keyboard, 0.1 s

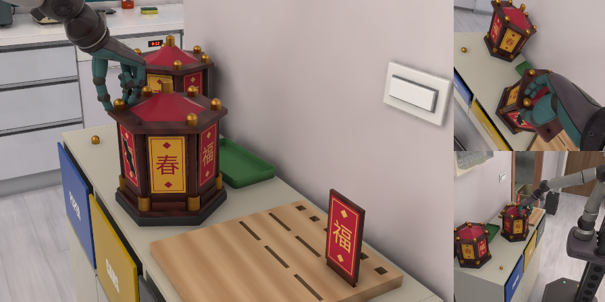R -200 329 933, 0 100 0, 61 -1 79, 33, tips 15 23 124, 23 70 125, 6 70 125, -10 40 66, -22 39 60. Base. Camera 1450, 1 42 91, 100 -2 0

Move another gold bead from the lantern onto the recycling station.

> x6 thumb 0 4 0 index 0 -4 0 middle 0 -4 0
